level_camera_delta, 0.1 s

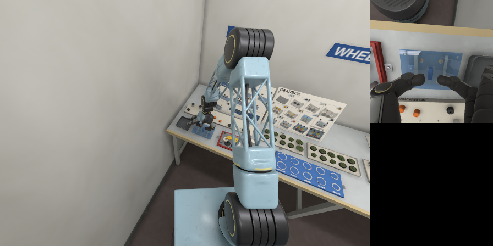R 142 896 675, -2 100 1, -90 -2 43, 25, tips 0 -26 158, 30 123 159, 0 23 160, -30 123 159. Base. Camera 931, 0 78 63, 100 0 0

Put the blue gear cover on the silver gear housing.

R500515500501500500492t500504500i500502498m500495500r500502498 B500500500
